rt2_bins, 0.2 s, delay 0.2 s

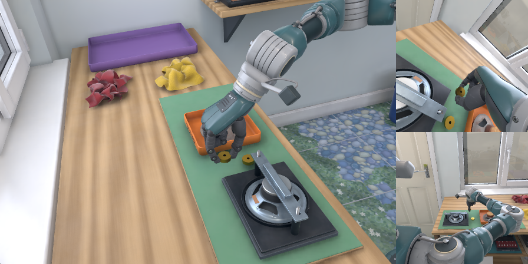R 675 -163 71, 0 0 -100, 99 15 0, 10, tips 15 29 124, 15 64 125, 7 44 67, -9 41 60, -21 41 54. Camera 778 348 521, -8 -80 -59, -98 16 -8

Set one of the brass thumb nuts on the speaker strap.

0 114 158 139 128 128 134 255 128 128 128 128 128 128 128 128 127 129 129 127 128 129 127
